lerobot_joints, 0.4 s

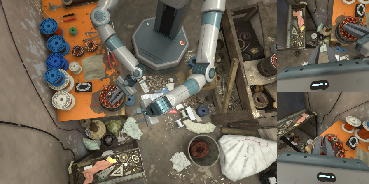R joints 83 -2 -102 71 -148 84 -78, 816 54 826, 78 -24 -58, -30 -95 0, 14. L joints 67 27 -40 70 -120 90 -14, 828 235 880, 35 -29 -89, -64 -77 0, 30. Torso joints 598. Camera 892 283 1897, -19 -12 -97, -52 85 0
{"right_j1.pos": 83.4, "right_j2.pos": -2.2, "right_j3.pos": -102.0, "right_j4.pos": 71.2, "right_j5.pos": -147.6, "right_j6.pos": 83.8, "right_j7.pos": -78.0, "right_grip.pos": 11, "left_j1.pos": 67.1, "left_j2.pos": 27.0, "left_j3.pos": -39.8, "left_j4.pos": 69.6, "left_j5.pos": -119.6, "left_j6.pos": 89.5, "left_j7.pos": -13.7, "left_grip.pos": 24, "t1.pos": 598.2}

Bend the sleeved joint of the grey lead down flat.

{"right_j1.pos": 83.8, "right_j2.pos": -2.0, "right_j3.pos": -101.5, "right_j4.pos": 71.6, "right_j5.pos": -146.5, "right_j6.pos": 84.1, "right_j7.pos": -78.6, "right_grip.pos": 15, "left_j1.pos": 67.0, "left_j2.pos": 27.1, "left_j3.pos": -39.8, "left_j4.pos": 70.0, "left_j5.pos": -119.6, "left_j6.pos": 89.7, "left_j7.pos": -13.5, "left_grip.pos": 24, "t1.pos": 598.3}
